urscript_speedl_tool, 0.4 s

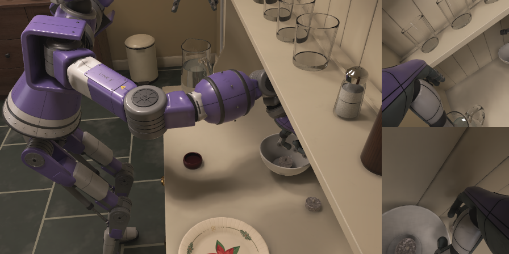R 256 648 699, 0 100 0, 86 0 -51, 26, tips 17 19 107, 16 75 107, 6 44 74, -10 40 66. L -5 378 1057, 0 100 0, -100 0 -8, 96, tips 15 12 123, 21 -106 124, 4 -106 125, -13 -107 122. Camera 743, -2 62 79, 100 4 0

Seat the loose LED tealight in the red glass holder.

speedl(in_tool([-0.108, 0.122, 0.069, 0.00, 0.01, 0.70]), a=5) # right
rq_move(185) # right
set_thumb([0.000, 0.000, 0.000]) # right
set_index([0.000, 0.000, 0.000]) # right
set_middle([0.000, 0.000, 0.000]) # right
set_ring([0.000, 0.000, 0.000]) # right
speedl(in_tool([0.000, 0.000, 0.000, 0.00, 0.00, 0.00]), a=5) # left
rq_move(0) # left
set_thumb([0.000, 0.000, 0.000]) # left
set_index([0.000, 0.000, 0.000]) # left
set_middle([0.000, 0.000, 0.000]) # left
set_ring([0.000, 0.000, 0.000]) # left
